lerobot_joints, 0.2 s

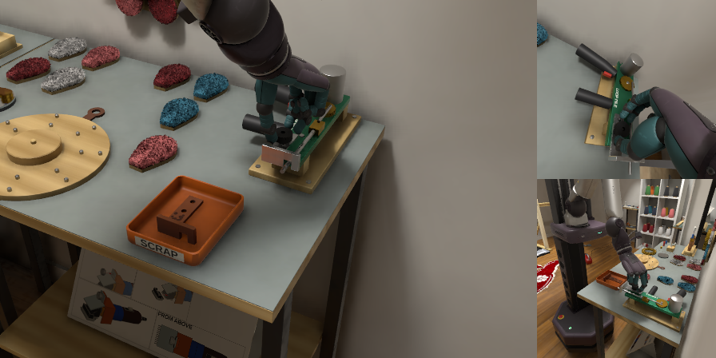R joints -8 44 -25 103 -79 -17 84, 601 -79 80, 0 0 -100, 100 -8 0, 30, tips 15 24 124, 24 69 125, 7 70 125, -10 41 66, -22 39 59. Torso joints 713. Base. Camera 24 -483 519, 64 48 -60, 62 -79 4
{"j1.pos": -7.8, "j2.pos": 43.8, "j3.pos": -24.7, "j4.pos": 103.5, "j5.pos": -79.2, "j6.pos": -17.2, "j7.pos": 84.3, "grip.pos": 31, "thumb_x.pos": 15.4, "thumb_y.pos": 24.4, "thumb_z.pos": 123.9, "index_x.pos": 23.6, "index_y.pos": 69.2, "index_z.pos": 125.3, "middle_x.pos": 6.5, "middle_y.pos": 69.7, "middle_z.pos": 125.3, "ring_x.pos": -9.7, "ring_y.pos": 40.5, "ring_z.pos": 65.6, "little_x.pos": -21.6, "little_y.pos": 39.0, "little_z.pos": 59.3, "t1.pos": 712.8, "forward.pos": 0.0, "left.pos": 0.0, "turn_left.pos": 0.0}

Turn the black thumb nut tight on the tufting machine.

{"j1.pos": 0.4, "j2.pos": 47.8, "j3.pos": -25.1, "j4.pos": 95.2, "j5.pos": -96.9, "j6.pos": -43.2, "j7.pos": 69.4, "grip.pos": 31, "thumb_x.pos": 15.2, "thumb_y.pos": 24.4, "thumb_z.pos": 123.9, "index_x.pos": 23.5, "index_y.pos": 69.1, "index_z.pos": 125.3, "middle_x.pos": 6.6, "middle_y.pos": 69.7, "middle_z.pos": 125.3, "ring_x.pos": -9.7, "ring_y.pos": 40.6, "ring_z.pos": 65.5, "little_x.pos": -21.4, "little_y.pos": 39.0, "little_z.pos": 59.3, "t1.pos": 713.4, "forward.pos": -0.1, "left.pos": 0.0, "turn_left.pos": 0.0}
